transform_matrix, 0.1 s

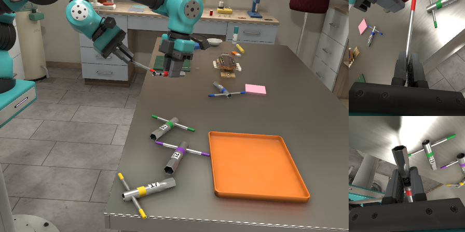R 718 41 147, -13 -17 -98, 77 -64 1, 16. L 573 83 165, 80 -6 -59, -50 -60 -62, 7. Camera 847 -890 497, -10 88 -47, 99 15 6
right matrix: 0.627 0.769 -0.128 0.718 0.750 -0.640 -0.167 0.041 -0.210 0.008 -0.978 0.147; gripper: 0.016
left matrix: 0.320 -0.505 0.802 0.573 -0.796 -0.602 -0.060 0.083 0.513 -0.619 -0.595 0.165; gripper: 0.007

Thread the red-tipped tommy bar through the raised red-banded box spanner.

right matrix: 0.625 0.770 -0.128 0.714 0.752 -0.638 -0.166 0.045 -0.210 0.008 -0.978 0.147; gripper: 0.000
left matrix: 0.320 -0.504 0.802 0.573 -0.796 -0.602 -0.061 0.083 0.513 -0.619 -0.594 0.165; gripper: 0.000
